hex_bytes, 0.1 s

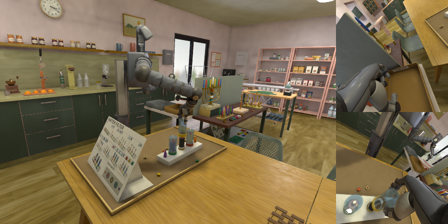R 108 358 1089, -2 100 0, -35 -1 94, 45, tips 15 17 124, 24 77 126, 6 77 125, -10 43 56, -22 42 51. L 137 343 1908, 0 100 0, -92 0 38, 28, tips 16 -17 107, 16 -77 108, 6 -44 74, -10 -40 66, -21 -39 59. Base. Camera 1361, 1 27 96, 100 -3 0

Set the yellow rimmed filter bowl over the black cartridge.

804802864800800800AEF800800800800800800800800800800800800800800800800800800800800800B4F800800800800800800800800800800800800800800800800800800
